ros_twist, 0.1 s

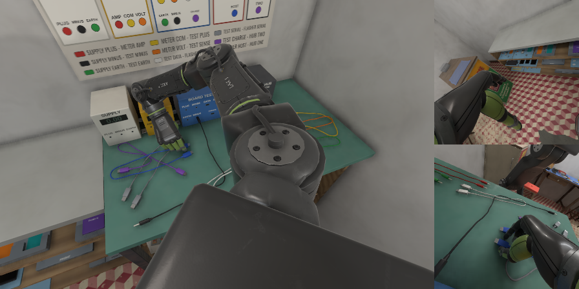R 352 -460 15, -23 -21 -95, -68 73 0, 10, tips 16 29 124, 16 64 126, 6 43 74, -10 40 66, -22 39 59. L 331 328 258, 0 0 -100, -100 0 0, 96, tips 15 12 123, 21 -106 124, 4 -106 125, -13 -107 122, -28 -104 102. Base. Head -67 50. Camera 50 -69 575, 26 -60 -76, -92 -39 0

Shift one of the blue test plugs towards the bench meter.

right_twist: {linear: {x: 0.003, y: -0.002, z: -0.002}, angular: {x: 0.00, y: 0.00, z: 0.00}}
right_gripper: {position: 0.010}
right_thumb: {thumb_x: 0.000, thumb_y: 0.000, thumb_z: 0.000}
right_index: {index_x: 0.000, index_y: 0.000, index_z: 0.000}
right_middle: {middle_x: 0.000, middle_y: 0.000, middle_z: 0.000}
right_ring: {ring_x: 0.000, ring_y: 0.000, ring_z: 0.000}
right_little: {little_x: 0.000, little_y: 0.000, little_z: 0.000}
left_twist: {linear: {x: 0.004, y: -0.003, z: 0.000}, angular: {x: 0.00, y: 0.00, z: 0.00}}
left_gripper: {position: 0.096}
left_thumb: {thumb_x: 0.000, thumb_y: 0.000, thumb_z: 0.000}
left_index: {index_x: 0.000, index_y: 0.000, index_z: 0.000}
left_middle: {middle_x: 0.000, middle_y: 0.000, middle_z: 0.000}
left_ring: {ring_x: 0.000, ring_y: 0.000, ring_z: 0.000}
left_little: {little_x: 0.000, little_y: 0.000, little_z: 0.000}
cmd_vel: {linear: {x: 0.000, y: 0.000}, angular: {z: 0.00}}
head: {pan: 0.00, tilt: 0.00}
